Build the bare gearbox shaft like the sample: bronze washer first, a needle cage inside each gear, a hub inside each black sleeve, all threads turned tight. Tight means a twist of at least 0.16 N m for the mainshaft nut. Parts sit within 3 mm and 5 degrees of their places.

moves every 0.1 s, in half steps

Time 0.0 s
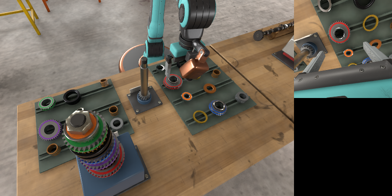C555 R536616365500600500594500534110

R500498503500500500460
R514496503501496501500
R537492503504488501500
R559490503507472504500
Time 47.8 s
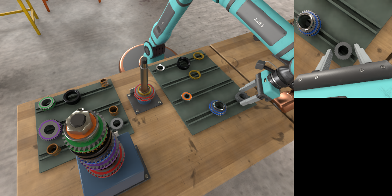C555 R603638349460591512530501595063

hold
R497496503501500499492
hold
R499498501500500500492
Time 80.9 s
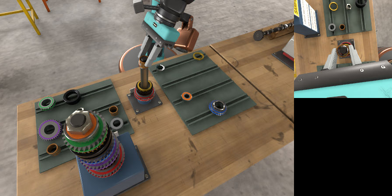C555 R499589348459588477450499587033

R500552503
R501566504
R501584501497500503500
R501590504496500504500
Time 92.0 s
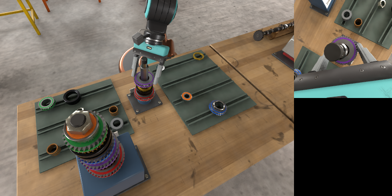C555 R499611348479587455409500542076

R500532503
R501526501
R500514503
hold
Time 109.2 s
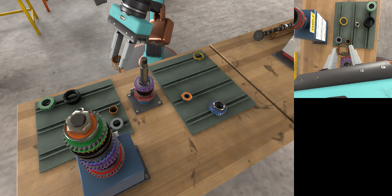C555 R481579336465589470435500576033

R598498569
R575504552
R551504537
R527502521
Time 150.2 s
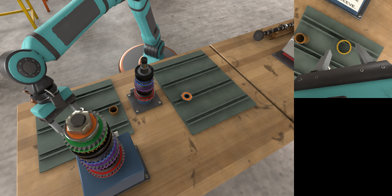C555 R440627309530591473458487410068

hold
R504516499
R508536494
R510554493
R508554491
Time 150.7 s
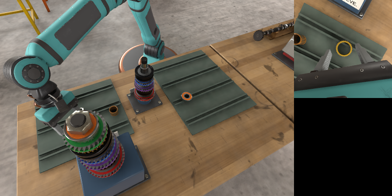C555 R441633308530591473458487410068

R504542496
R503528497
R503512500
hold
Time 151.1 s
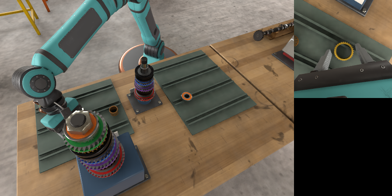C555 R442639307530591473458487410068

hold
R500496503
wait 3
R501496501500500500495
hold
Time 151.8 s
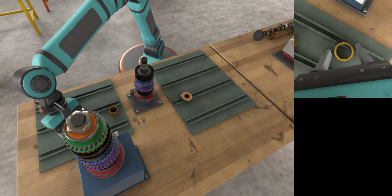C555 R442639307530591473458487410063

hold
R500498503500500500495
hold
R500496503500500500495
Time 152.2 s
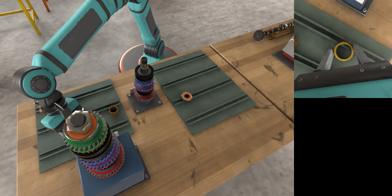C555 R442639307530592473458487410055

hold
R503496503499500501495
hold
R503496503500500500495
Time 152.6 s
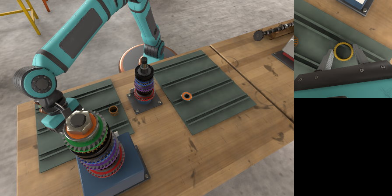C555 R442639307529592473458487410055

R501482504
R501458507
R511426517501500501500
R526398528503500503500
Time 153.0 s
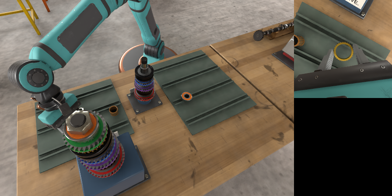C555 R443632308529592473458488410055

R545384539506500503500
R564380549507500504500
R579382556508500503500
R592386561508500503500
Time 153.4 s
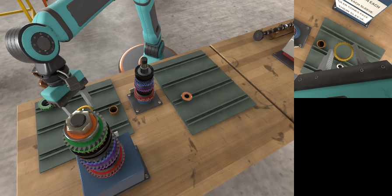C555 R454612317527594477458490410055

R598392563510500504500
R602396565510500504500
R602398568510500504500
R603402569511498503500
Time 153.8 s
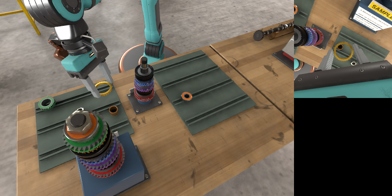C555 R471594327524595483457494410055

R605408573510498501500
R611420579508500503500
R609440580508500503500
R602464576
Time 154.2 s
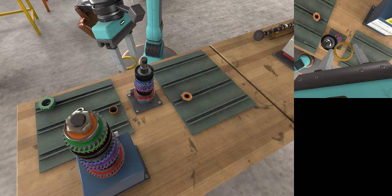C555 R490581341522597488458498409055

R582488562
R562502545503500500500
R540504531
hold
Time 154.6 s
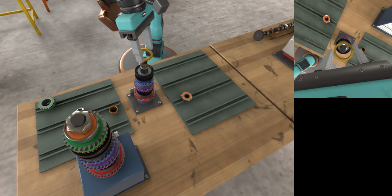C555 R500581348522597489458500409055

R507500507
hold
hold
hold
R501512504
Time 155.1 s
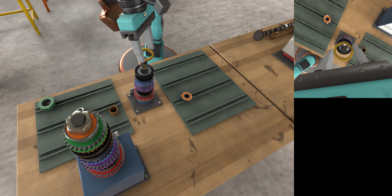C555 R501582348522597490458500409055

R500530506
R500546506
R500552503499500499500
R500554503
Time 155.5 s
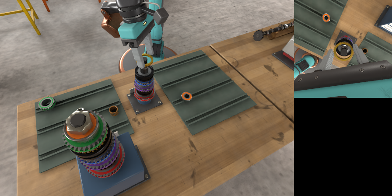C555 R501589349523597490458500409055

R501554501
R500546503
R501534504
R500518503
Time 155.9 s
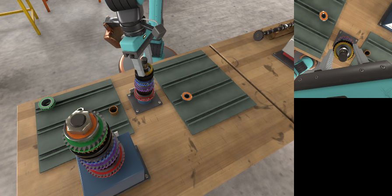C555 R501598348523597489458500409055

hold
R501500501
hold
hold
R503498503500498500516
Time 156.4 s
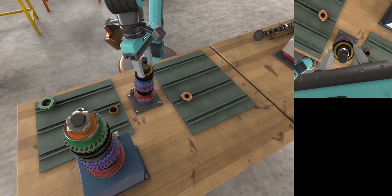C555 R501599348523597489458500409055

hold
hold
R500498503
R493492504
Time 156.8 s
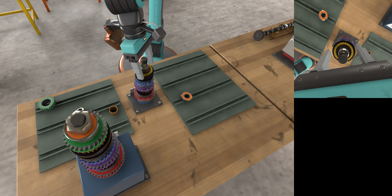C555 R501599348523597490459500409071

R480484509
R463478511
R446478509
R429490497
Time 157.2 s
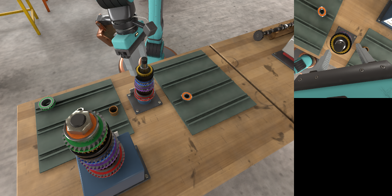C555 R494596350523597489459500409071

R417508482499500499500
R409530463497502497495
R409550446499502496500
R419572437499500496495
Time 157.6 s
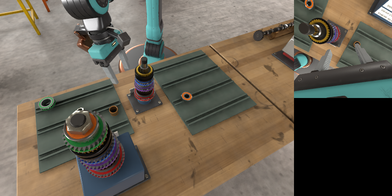C555 R478602343525596489458500409061

R435590435499500496500
R455598446496500496495
R473598462
R487584476497500497495
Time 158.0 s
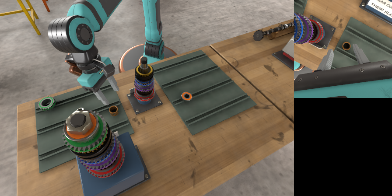C555 R470619333528595487458500409051

R496564490
R500540497
hold
R501504501
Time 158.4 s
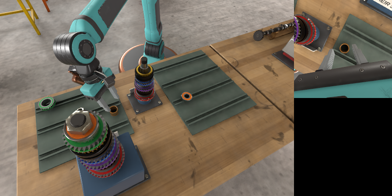C555 R470626332529595487458500409051

hold
R500498503500500500497
R500496503
hold
hold
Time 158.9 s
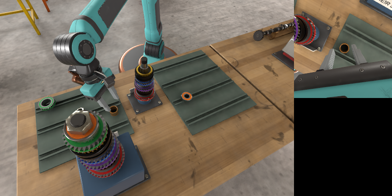C555 R470627332529595487458500409048

hold
R500518503
R500538503501500499500
R500556503
R501556501
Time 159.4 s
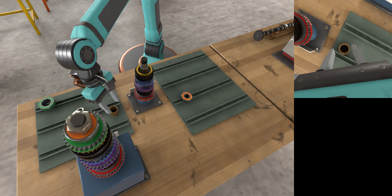C555 R470632332529595488458501409048

R501544501
R501530504
hold
hold
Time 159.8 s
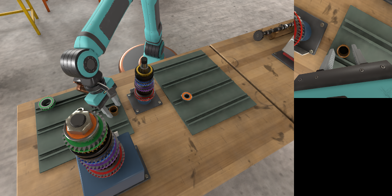C555 R470639332529595488458501409048

R501498501
hold
hold
hold
R500496503500500500492
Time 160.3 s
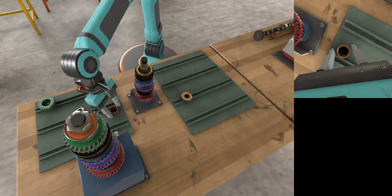C555 R470639332529595488458501409048

hold
hold
R501498501500500500492
hold
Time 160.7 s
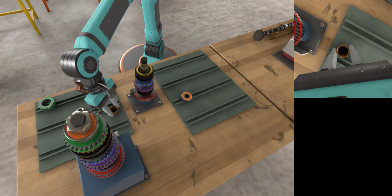C555 R470639332529595488458501409034

R503496503499500499492
hold
R500496503499500501492
R500494503
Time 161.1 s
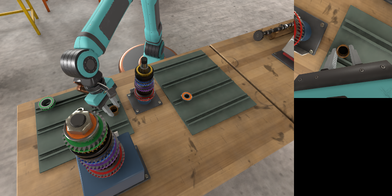C555 R470639332530595488458501409033

R501474501
R503446503
R506414506
R509390508499498499500
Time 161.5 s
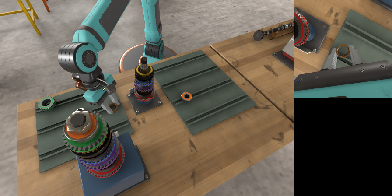C555 R470632332529595488458501409033

R516374513499496499500
R523364517500494500500
R533362521500494500500
R544362524500494500500
